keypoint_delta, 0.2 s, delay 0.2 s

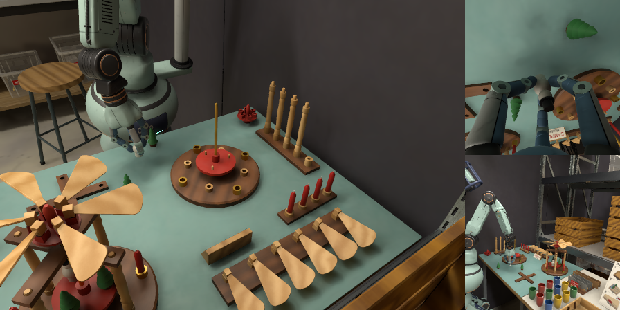R -246 563 736, 21 98 1, 98 -21 2, 23, tips 0 -18 146, 16 10 146, -18 10 146. Base. Camera 1432, 2 62 78, 100 -4 0

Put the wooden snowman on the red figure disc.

R615468502516496491484502475t500510496i487492493m512493494 B500500500
